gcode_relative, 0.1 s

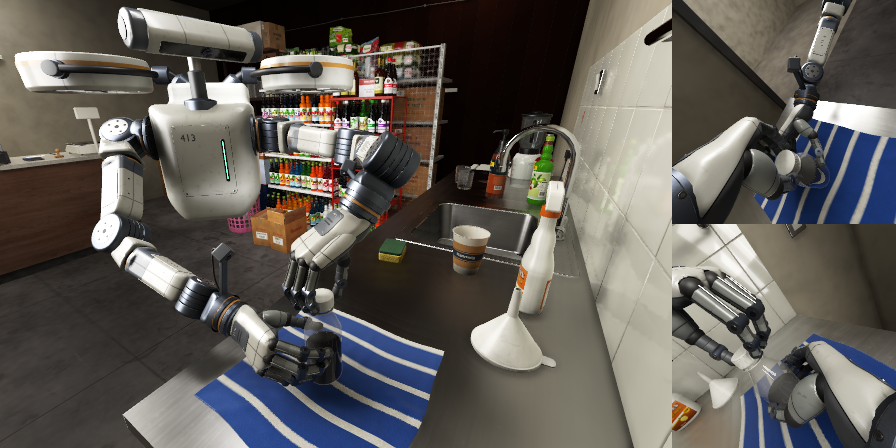R 543 211 70, -2 95 -30, 100 2 0, 51, tips 15 15 124, 21 80 125, 4 81 125, -12 78 122, -27 77 109. L 542 216 153, 0 1 -100, -16 99 1, 35, tips 16 -21 124, 22 -71 125, 4 -71 125, -12 -66 122, -28 -68 109. Camera 922 162 415, -91 19 -36, 21 98 -2

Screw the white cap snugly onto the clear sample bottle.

T1 G91 G1 X0.0 Y0.0 Z0.0 A0.0 B0.0 C0.0 S35.7
T2 G91 G1 X0.5 Y-0.8 Z-0.8 A0.1 B0.1 C8.5 S48.6
T2 M100 (index) -1.1 0.9 0.0
T2 M100 (ring) 0.0 -3.0 0.0
